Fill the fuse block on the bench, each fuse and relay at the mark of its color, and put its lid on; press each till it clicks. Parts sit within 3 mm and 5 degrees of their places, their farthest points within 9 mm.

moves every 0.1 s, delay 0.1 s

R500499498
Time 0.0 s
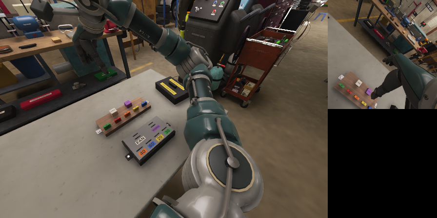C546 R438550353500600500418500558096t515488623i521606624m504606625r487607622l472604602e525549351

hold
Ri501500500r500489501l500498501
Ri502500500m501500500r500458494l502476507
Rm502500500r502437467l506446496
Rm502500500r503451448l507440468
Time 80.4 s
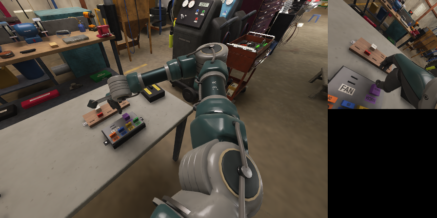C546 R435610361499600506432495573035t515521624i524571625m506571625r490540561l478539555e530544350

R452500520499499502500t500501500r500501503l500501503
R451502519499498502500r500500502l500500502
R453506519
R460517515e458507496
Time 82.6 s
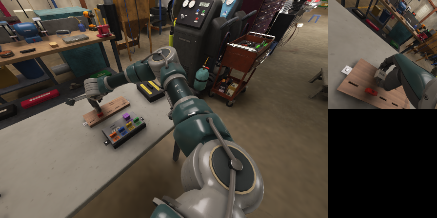C546 R403623374496600504431494572026t515525625i524566625m507565625r490540566l478539559e501548348

R505466495t503531489i498487496m499485494
R510460490i498487496r500500497l501500497
R520468479m499485494r500500497
R530482468i498486496l501501498
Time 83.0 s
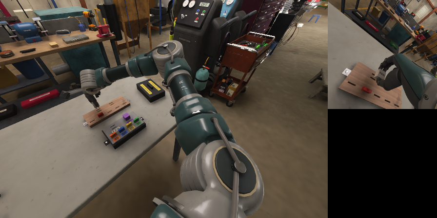C546 R406609371496600505431494572022t515528624i524565625m506564625r490540562l479539556e508542349

R537493462r500500497l500500498
R538497460500499499500
R538500460r500501497l500500498e531500501
R537501461e529501500
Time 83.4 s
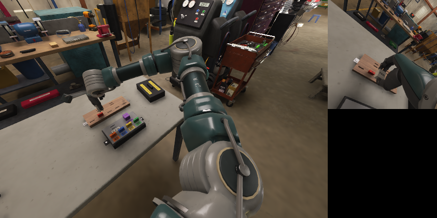C546 R421606356496600505430494571022t515527624i524565625m506564625r490540559l479539553e522541350

R534506463e523503499
R530512468r500501499l500501499
R519516479
R509518490
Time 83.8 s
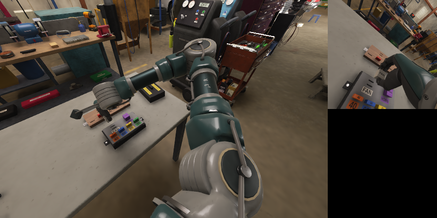C546 R434610342496600505430494571022t515527624i524565625m506564625r490541557l479540552e530544350

R502513496r499501499l500501499
R501506498
R500501499
hold
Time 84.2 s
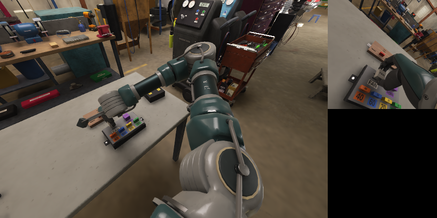C546 R436615341497600505430494571022t515527624i524565625m506564625r490542556l478541551e529545350

hold
R500500498
R500503498499500499500
R500506498499499499500
R500510498
